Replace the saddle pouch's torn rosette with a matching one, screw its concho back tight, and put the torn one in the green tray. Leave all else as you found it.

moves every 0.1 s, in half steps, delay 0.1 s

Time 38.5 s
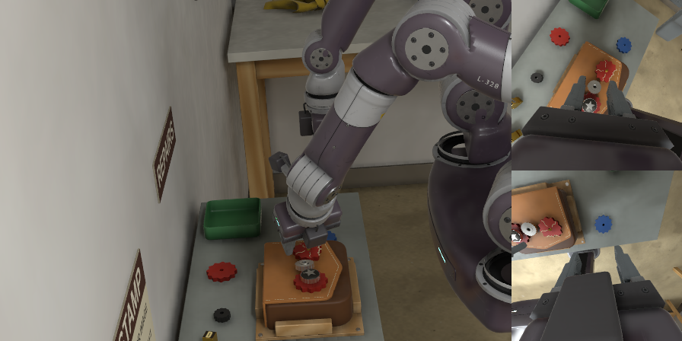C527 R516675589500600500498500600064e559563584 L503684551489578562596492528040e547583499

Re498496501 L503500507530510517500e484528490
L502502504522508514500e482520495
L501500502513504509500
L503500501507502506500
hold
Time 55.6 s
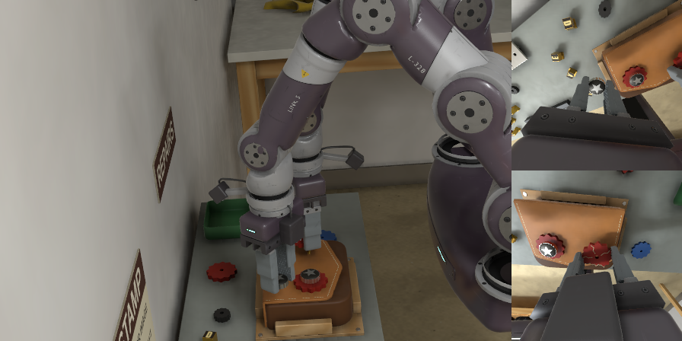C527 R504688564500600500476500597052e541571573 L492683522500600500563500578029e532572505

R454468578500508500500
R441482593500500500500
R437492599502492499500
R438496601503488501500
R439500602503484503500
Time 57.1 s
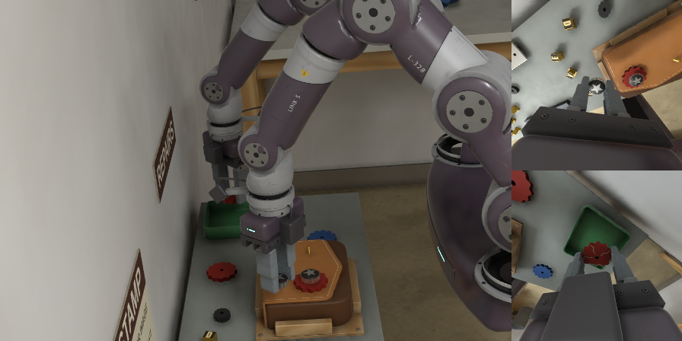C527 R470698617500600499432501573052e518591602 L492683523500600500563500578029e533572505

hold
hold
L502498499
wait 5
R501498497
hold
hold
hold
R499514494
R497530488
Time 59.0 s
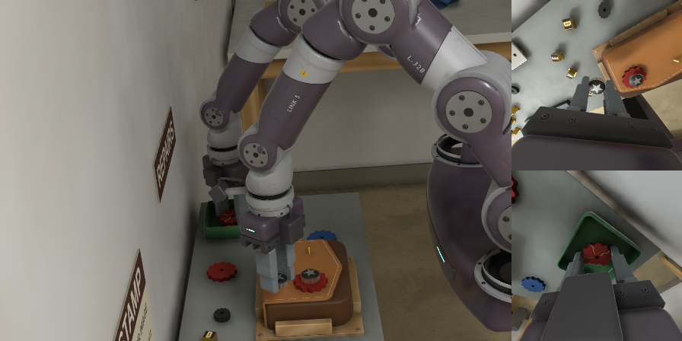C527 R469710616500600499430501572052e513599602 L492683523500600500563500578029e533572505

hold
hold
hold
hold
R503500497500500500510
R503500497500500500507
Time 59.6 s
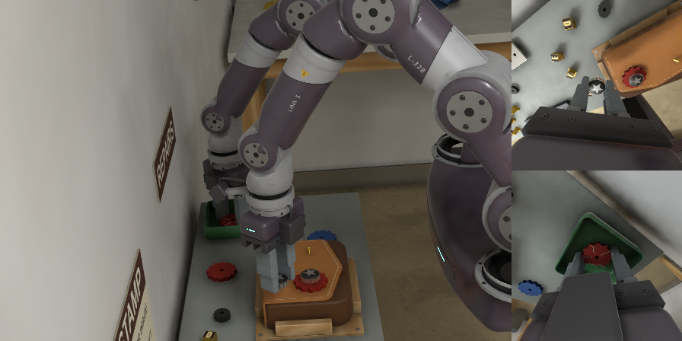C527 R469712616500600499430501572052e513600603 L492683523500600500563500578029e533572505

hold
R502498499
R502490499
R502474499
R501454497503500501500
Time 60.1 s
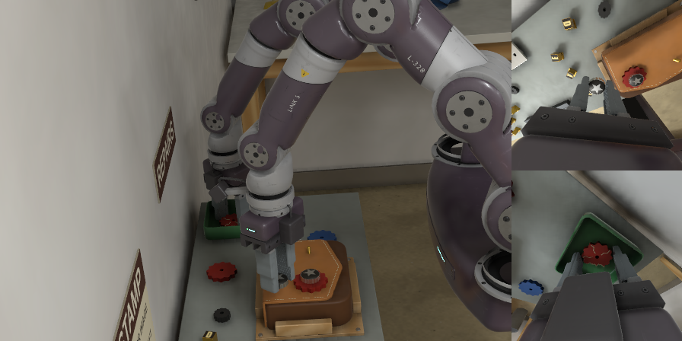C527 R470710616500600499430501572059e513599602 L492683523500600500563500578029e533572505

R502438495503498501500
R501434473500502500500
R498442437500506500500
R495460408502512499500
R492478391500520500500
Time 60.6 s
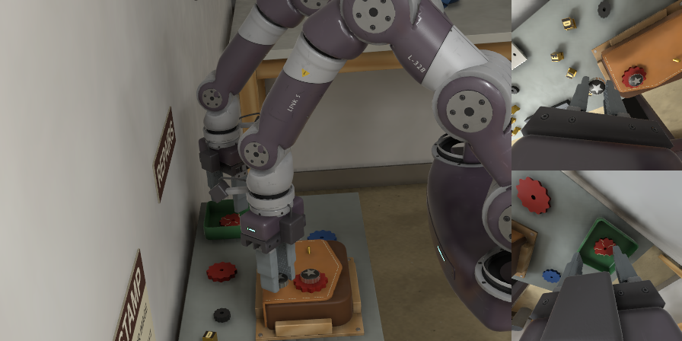C527 R469696607500600501432499574059e517590597 L492683523500600500563500578029e533572505

R493492387497528499500
R494502395497530499500
R494508410498534501500
R496514429498540501500
R499518450498540501500
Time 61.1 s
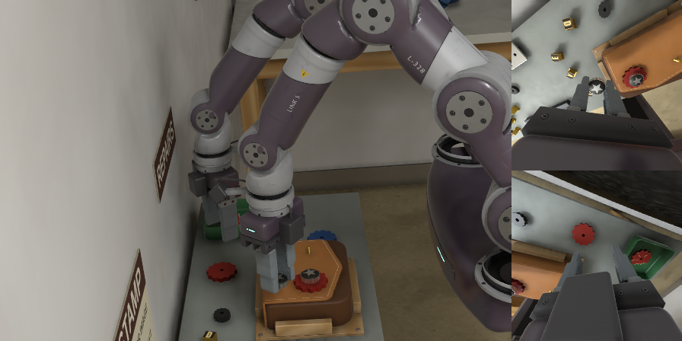C527 R467696580500600501455499589059e517588582 L492683522500600500563500578029e533572505

R499520470498534501500
R501514487498524501500
R501506497500512500500
R502500499
hold
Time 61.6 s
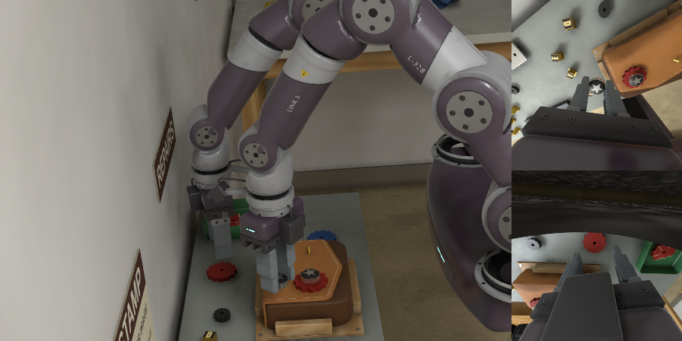C527 R466700575500600501477499597059e515591578 L492683522500600500563500578029e533572505

hold
hold
R501510497498498501505
R498524496
R498538495
R499546494
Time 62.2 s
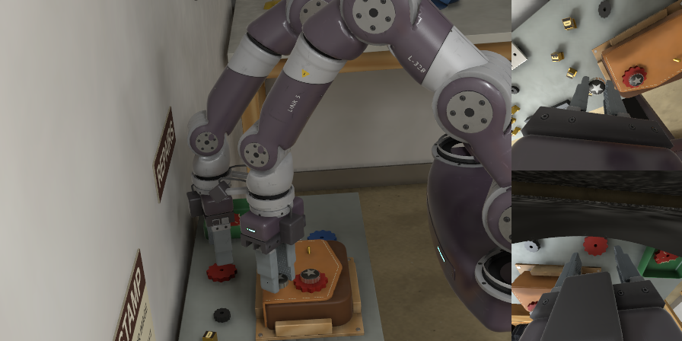C527 R466703574500600500476500597064e514593578 L492683522500600500563500578029e533572505

R500542496
R499534498499498503500
R502522499
R502510499
hold
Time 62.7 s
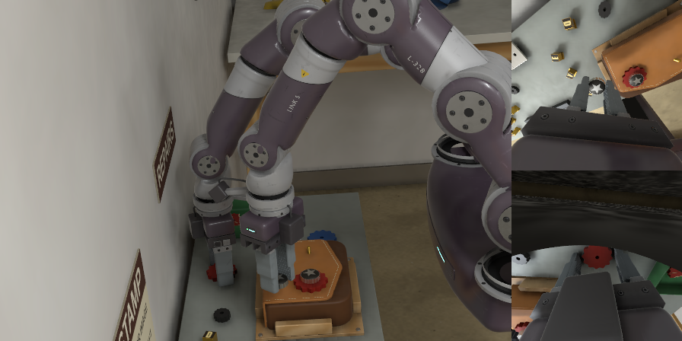C527 R466713573500600500475500597064e510600577 L492683522500600500563500578029e533572505

R502500499
hold
hold
hold
R502500499500500500481
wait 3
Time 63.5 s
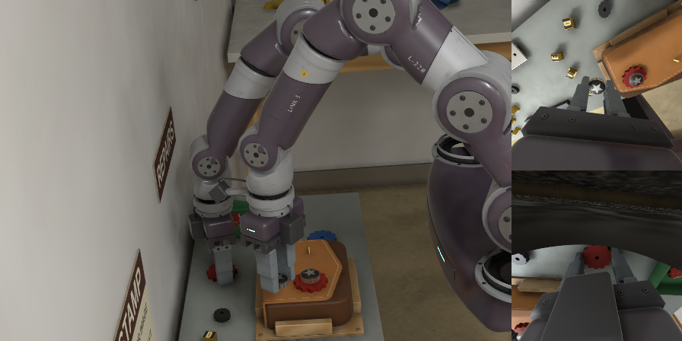C527 R466713573500600500475500597051e510601577 L492683522500600500563500578029e533572505

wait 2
R503484501500500500490
R503468501
R504448498
R505432498502500499500
R516416497
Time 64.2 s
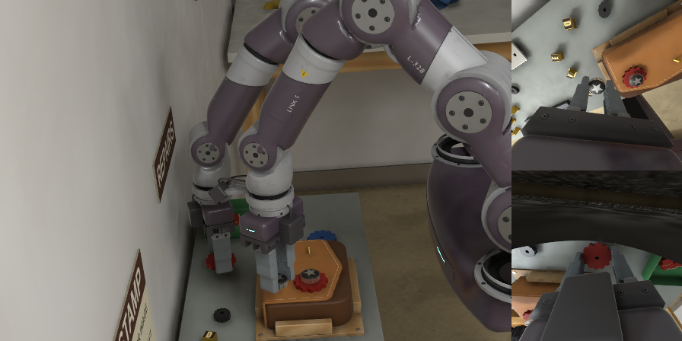C527 R466705573499600500475500597051e512596577 L492683522500600500563500578029e533572505

R530408493
R554416484
R578430478499498498500
R598456473499494498500
R605482470501492497500
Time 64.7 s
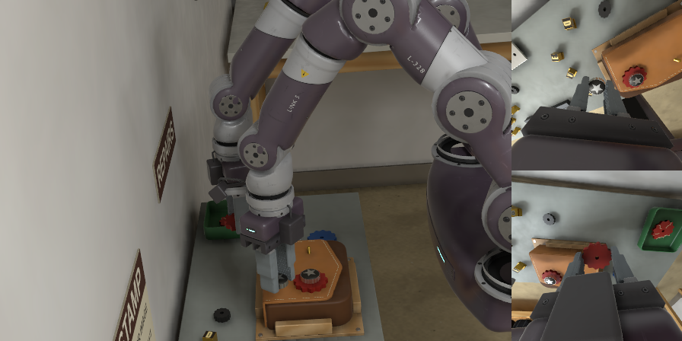C527 R479684570499600500474500597051e527579576 L492683522500600500563500578029e533572505

R600500470501490497500
R593510473499490498500
R574518480499492498500
R557522485
R533524491499498498500
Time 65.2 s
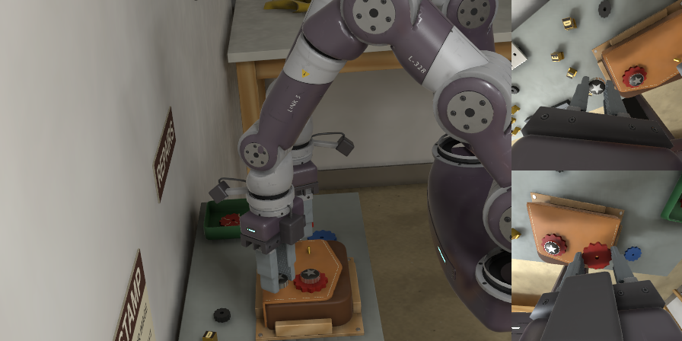C527 R503686563500600501466499594051e541571573 L492683522500600500563500578029e532572505

R515520495
R508512499
hold
R502498499
hold
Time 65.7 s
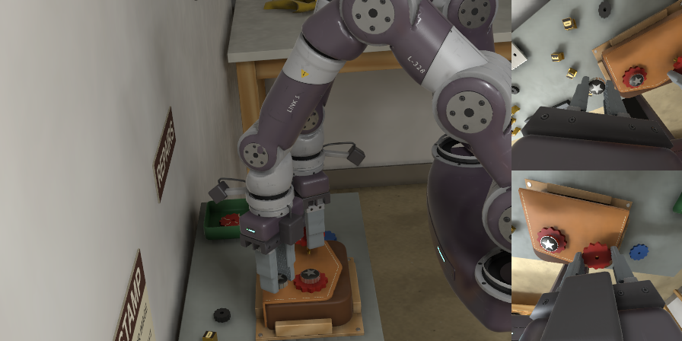C527 R506690562500600500466500594051e540572572 L492683522500600500563500578029e532572505

hold
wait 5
R501502502
R501504502
R502506499
R502508499
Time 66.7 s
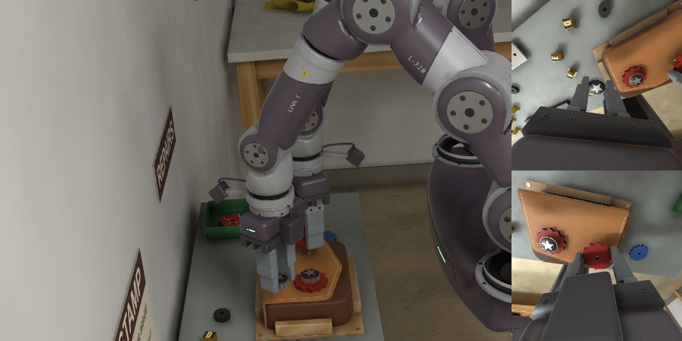C527 R505691562500600500466500594051e540573572 L492683522500600500563500578029e532572505

R502510499
R502510499
R502510499
R502510499
R502508499
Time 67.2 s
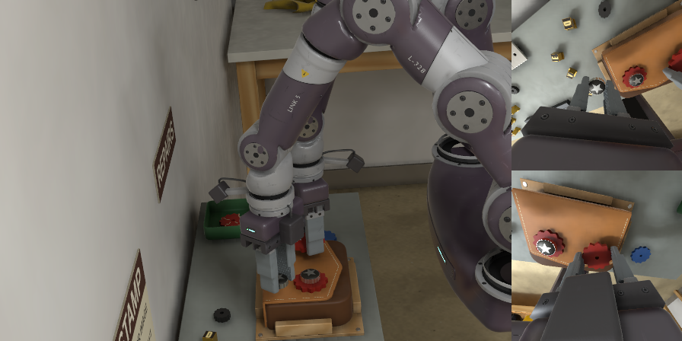C527 R505693562500600500466500594051e538574571 L492683522500600500563500578029e532572505

R503508501
R503510501
R502510499
R502508499
R502508499
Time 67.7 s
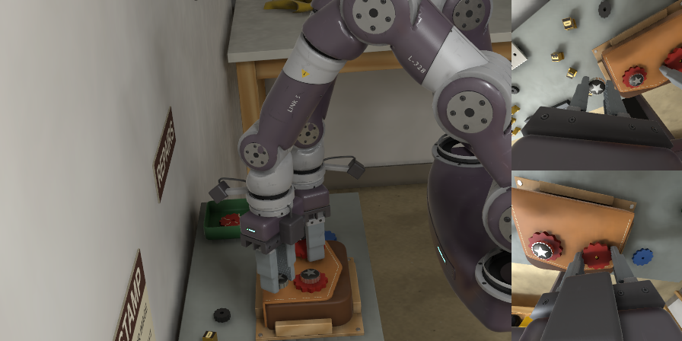C527 R506696562500600500466500594051e536576571 L492683522500600500563500578029e532572505

R502506499
hold
hold
hold
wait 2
R503500501500502500511
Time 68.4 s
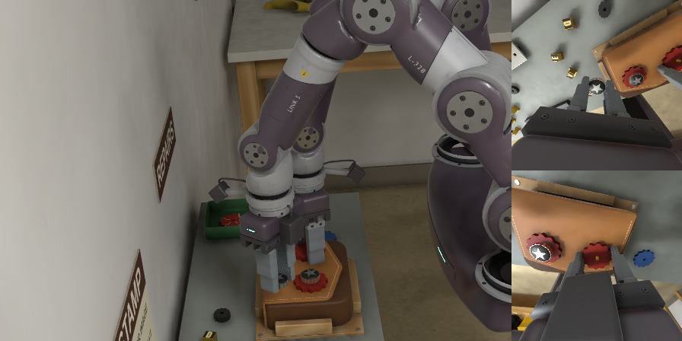C527 R506698562500600500466500594051e535577570 L492683522500600500563500578029e532572505

hold
R502500499500500500500
hold
R502492499
R502478499
R504460505 L505498506500502500500
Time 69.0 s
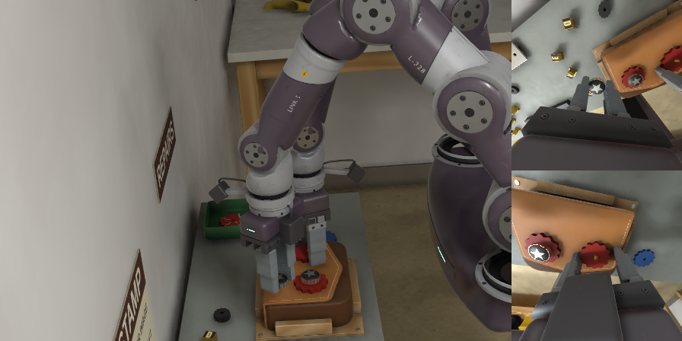C527 R506697562500600500466500594062e535577570 L492683522500600500563500578029e532572505

R507442510500504500500 L510498522501508502500
R515438533500512500500 L515498542501514502500
R528446562500522500500 L520498559500518500500
R537462586500532500500 L524498577500524500500
R544478601502540499500 L530500594500528500500
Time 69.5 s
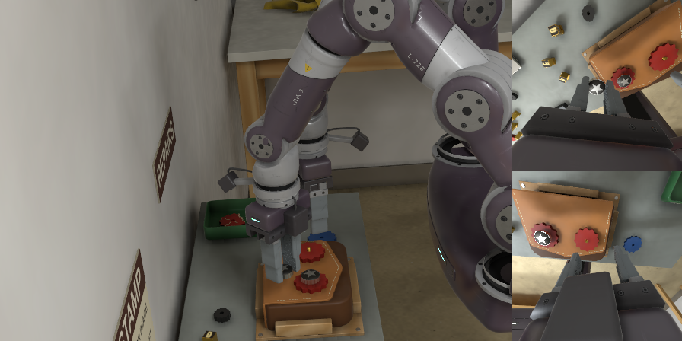C527 R509683572500600499478501598062e550567579 L496683533500600500572501570029e535573512

R544488607502546499500 L533502601502530499500
R545496609502550499500 L534506599502530499500
R543500605504552498500 L528510586502524499500
R539500601504550498500 L522514569502518499500
R538498588504544498500 L516518550503514501500
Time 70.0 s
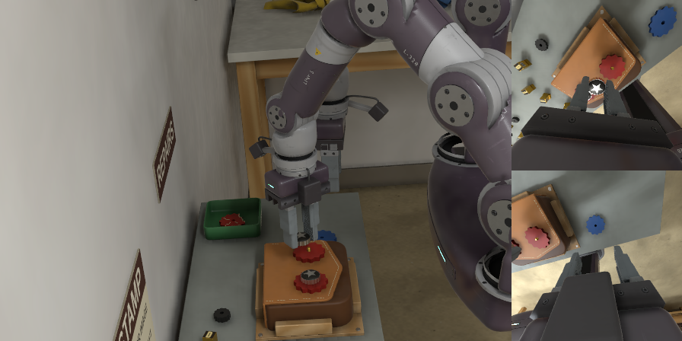C527 R519681597499600499517501598062e557565587 L503685556500600499586501551029e537577523

R534498570504536498500 L511518528503508501500
R529500550502528499500 L505512511
R524500533502520499500 L503506501
R515498519504512498500
R508498507
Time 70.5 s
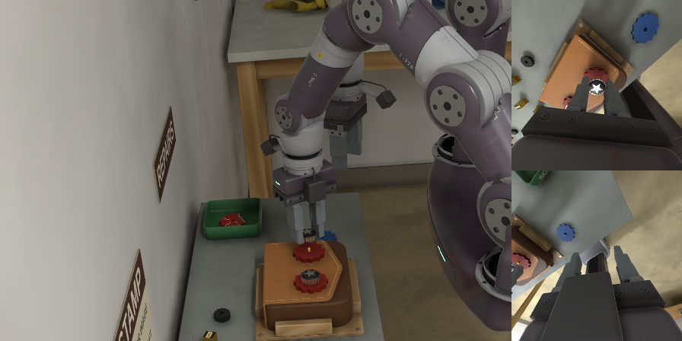C527 R527681615499600499547501589062e559565594 L506689563499600500589500545029e537580528

hold
R504500498500500500500
hold
R502498499
hold
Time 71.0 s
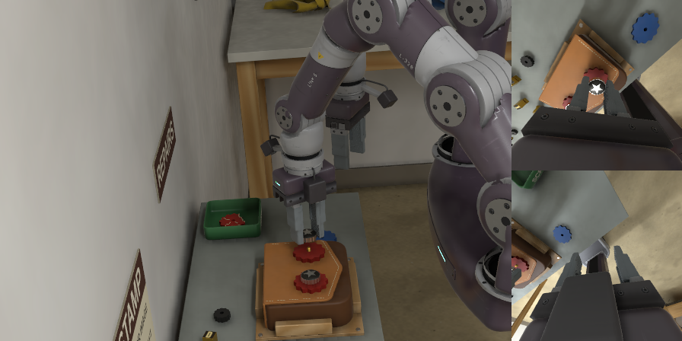C527 R528681616500600500548500587062e559565594 L506689563499600500589500545029e537580528

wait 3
L502504495
L502510495
L502512495
L502512495500502500500
L502510495
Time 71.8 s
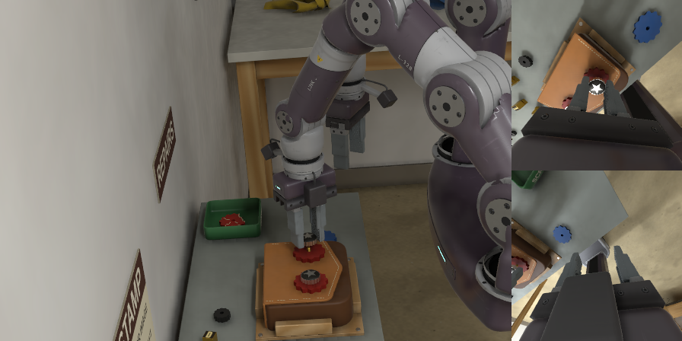C527 R528681616500600500548500587062e559565594 L506691563499600500589500545029e536581529

L501508497
L501506497
L502504499
hold
hold
hold
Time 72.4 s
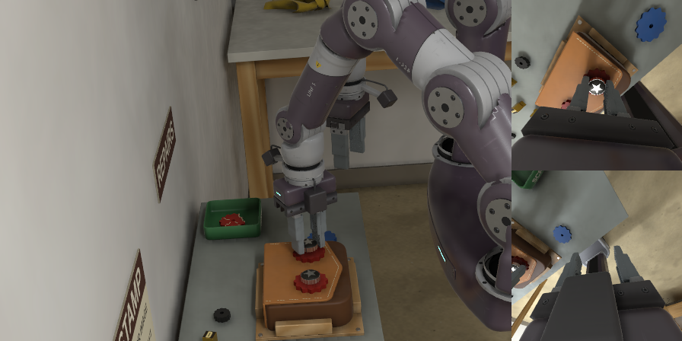C527 R528681616500600500548500587062e559565594 L506693562500600500590500545029e535583530

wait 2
L502500499500548500500
L502500499500596500500
L502500499500616500500
L502500499500616500500
L504500498498616501500
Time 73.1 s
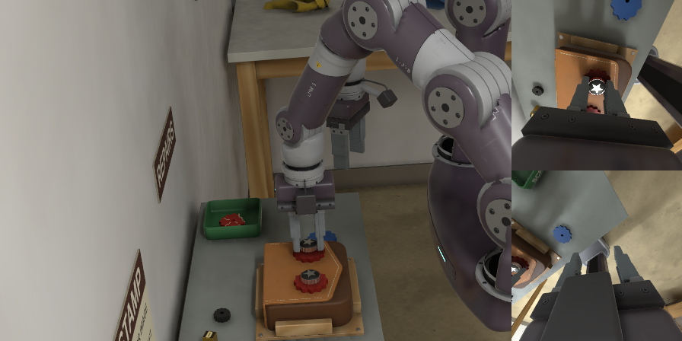C527 R528681616500600500548500587062e559565594 L506693562500600500599500489029e535583530

L504500498498616501500
L503500497500616500500
L503500497500616500500
L503500497497618499500
L503500497497616499500
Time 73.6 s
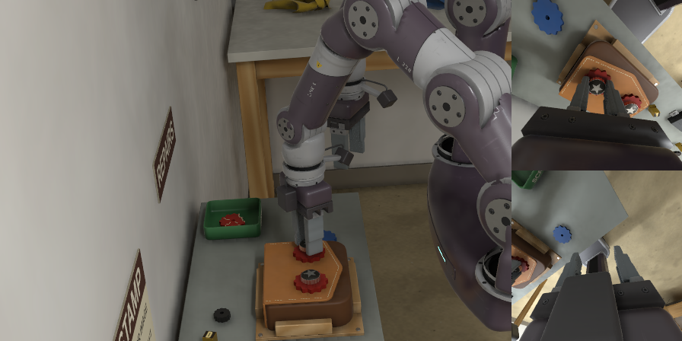C527 R528681616500600500548500587062e559565594 L506693562499600500536501407029e536583529

L503500497499618498500
L502500495497618499500
L502500495498616501500
L502500495498616501500
L502500495498618501500
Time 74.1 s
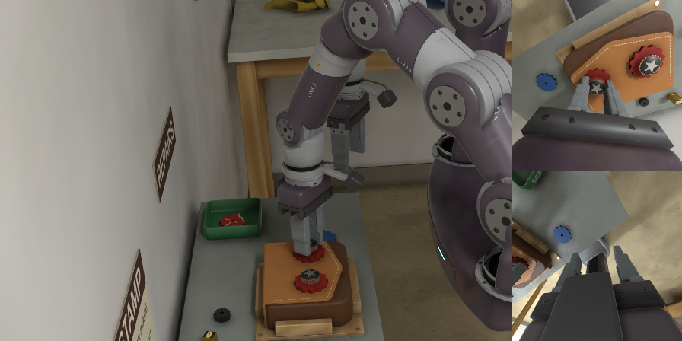C527 R528681616500600500549500587062e559565594 L506693562500600501433500426029e536583529

L502500495498616501500
L500500496498616501500
L500500496498618501500
L500500496496616502500
L500500496498616501500
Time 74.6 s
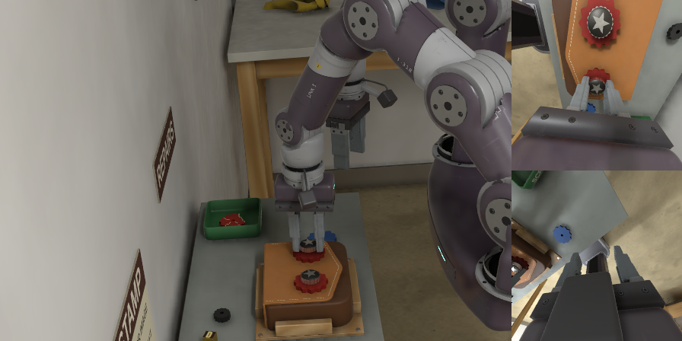C527 R528681616500600500548500587062e560565594 L506693562500600501407500536029e535583529

L500500496498618501500
L498500496499618503500
L499498498498616501500
L499498498498616501500
L499496498500616500500
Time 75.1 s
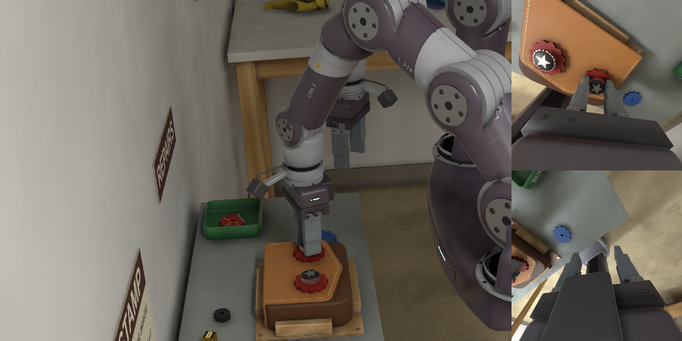C527 R528681616500600500548500587062e560565594 L506693562500600500480500598029e535583529

L499494498500610500500
L501494497498568501500
L501494497498524501500
hold
hold
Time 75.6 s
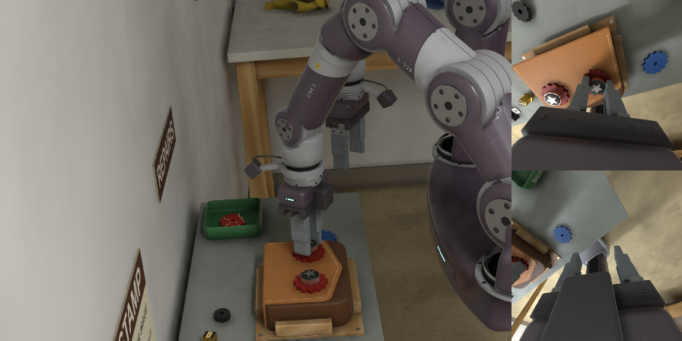C527 R528681616500600500548500587062e560565594 L505693562500600500551500586029e536583529

hold
L502498499500500500500
hold
hold
hold
L501498497
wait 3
L504496498501450502510
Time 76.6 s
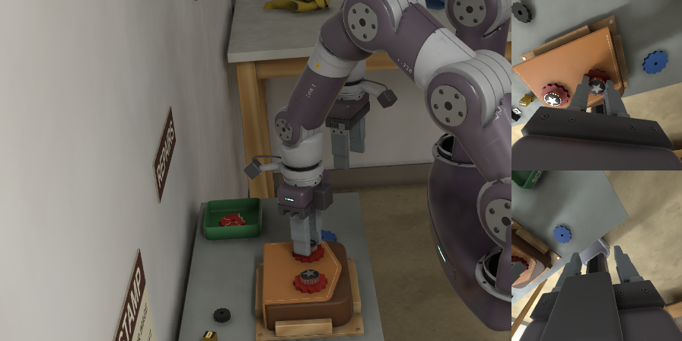C527 R528681616500600500548500587062e559565594 L505693562500600500551500586029e535583529

L504496498501402502500
L504496498503386501500
L502498499502382499500
L501500497500382500500
L503502497500384500500
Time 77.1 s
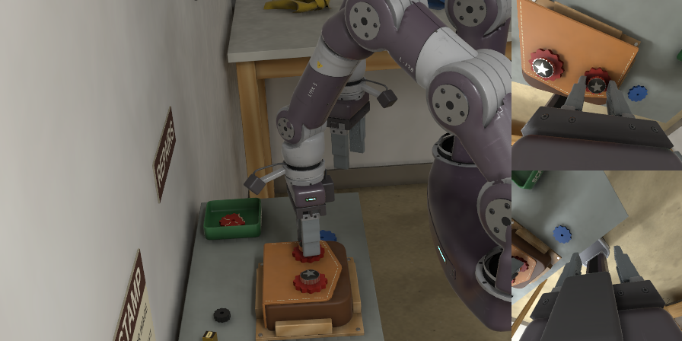C527 R528681616500600500548500587062e559565594 L506693563500600500474500596039e536583529

L504500498501384502500
L502498499501384502500
L502498499502386499500
L501498497502384499500
L501498497500384500500
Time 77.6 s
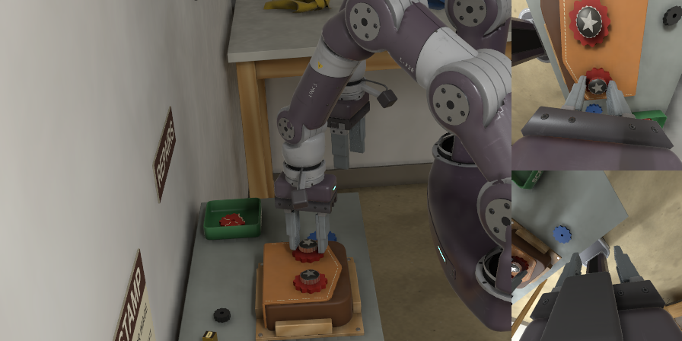C527 R528681616500600500548500587062e559565594 L506693563499600500402500521039e536583529

L502498499500384500500
L502498499503384501500
L501498497503382501500
L503498497500384500500
L501500497500384500500
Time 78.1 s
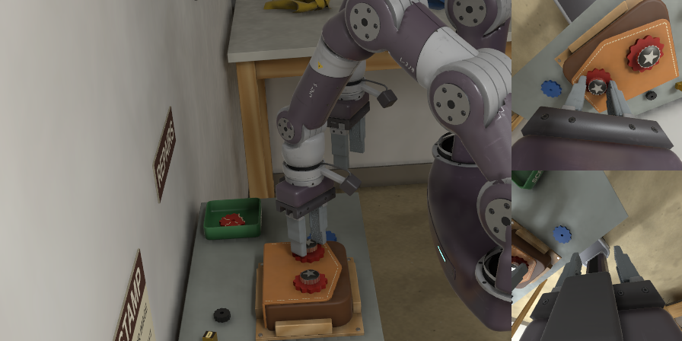C527 R528681616500600500549500587062e559565594 L506693562499600500438500422039e536583529

L501500497502384499500
L502498499503384501500
L502498499501384502500
L503498497500384500500
L503498497502382499500
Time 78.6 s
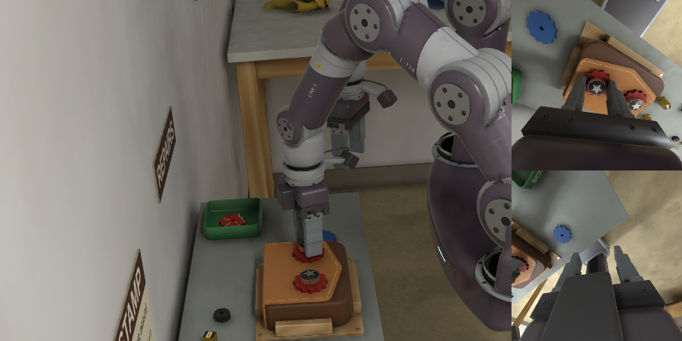C527 R528681616500600500549500587062e559565594 L506693563499600500541500409039e536583529

L502498499503382501500
L502498499501382502500
L502498499501384502500
L501498497502384499500
L501498497502390499500
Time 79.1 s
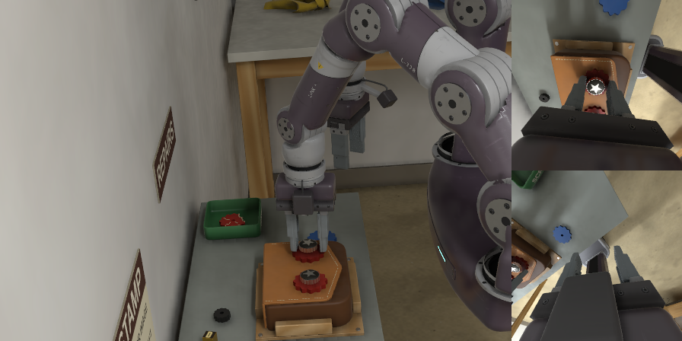C527 R528681616500600500548500587062e559565594 L506693562499600500600501495039e536583529

L501498497500432500500
L502498499501476502500
hold
L501500497500502500500
L501500497
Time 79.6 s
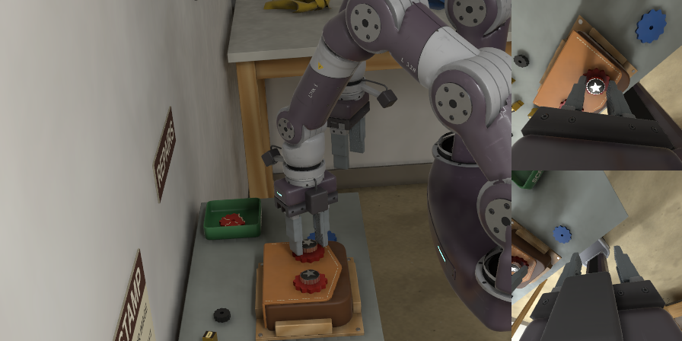C527 R528681616500600500548500587062e559565594 L506693563499600500589500547039e536583529

hold
hold
L501498497500548500485
L501498497500598500500
L502498499500616500500
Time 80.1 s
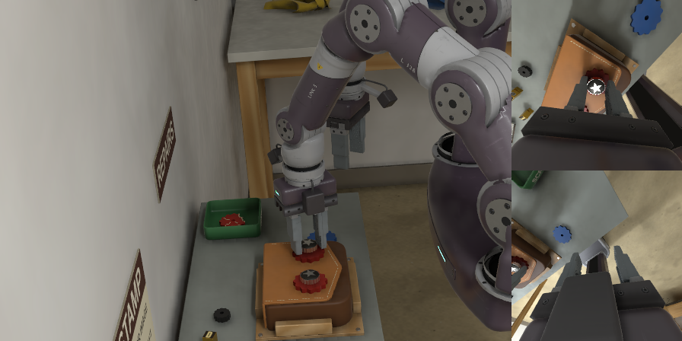C527 R528681616500600500548500587062e559565594 L506693562500600500597500522030e536584529

L502498499498616501500
L502498499498616501500
L504498498500616500493
L504498498500616500500
L504498498499618498500
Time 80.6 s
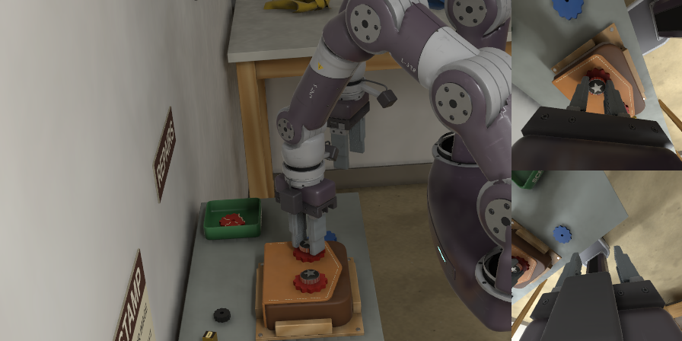C527 R528681616500600500548500587062e559565594 L506693562499600500565501424030e536584529

L504498498499618498500
L503498497498616501500
L503498497498618501500
L503498497497618499500
Re502500499 L503498497497616499500e496496506
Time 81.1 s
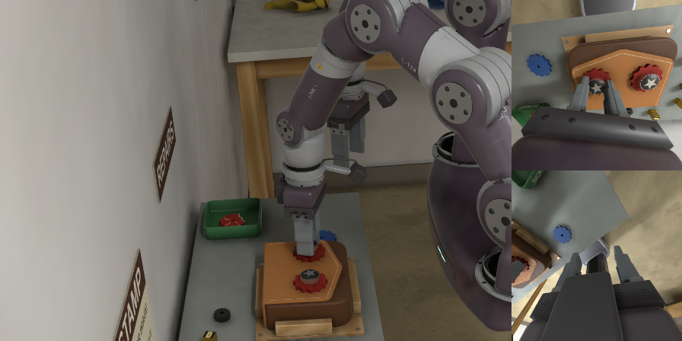C527 R528681616500600500549500587062e559565594 L506694563500600500451500413030e536584529

L503498497498616501500
L503498497498618501500
L503498497498618501500
L503498497498618501500
L503498497500616500500
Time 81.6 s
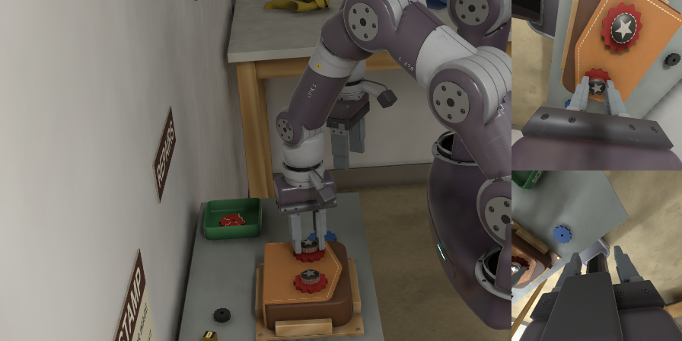C527 R528681616500600500548500587062e560565594 L506694563500600500400500504030e536583529

L503498497500616500500
L503498497498618501500
L502498499498618501500
L502498499498618501500
L502498499500616500500
